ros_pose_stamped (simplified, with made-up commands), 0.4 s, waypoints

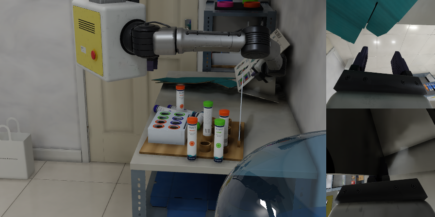R 638 -158 992, 19 89 -41, 56 -44 -70, 3. L 351 276 964, -8 -9 -99, -71 -69 12, 60. Base. Camera -741 -1607 1528, 49 80 -34, 85 -52 0
right_pose: {position: {x: 0.6382, y: -0.1583, z: 0.9916}, orientation: {x: -0.815, y: -0.201, z: -0.240, w: 0.488}}
right_gripper: {position: 0.0029}
left_pose: {position: {x: 0.3512, y: 0.2761, z: 0.9636}, orientation: {x: 0.919, y: -0.389, z: -0.022, w: 0.057}}
left_gripper: {position: 0.0599}
base: {forward: 0.0000, left: 0.0000, turn_left: 0.000}

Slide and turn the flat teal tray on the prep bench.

right_pose: {position: {x: 0.6531, y: -0.1624, z: 0.9796}, orientation: {x: -0.822, y: -0.225, z: -0.270, w: 0.448}}
right_gripper: {position: 0.0019}
left_pose: {position: {x: 0.3979, y: 0.2927, z: 0.9598}, orientation: {x: 0.899, y: -0.433, z: -0.025, w: 0.057}}
base: {forward: 0.0000, left: -0.0001, turn_left: 0.000}
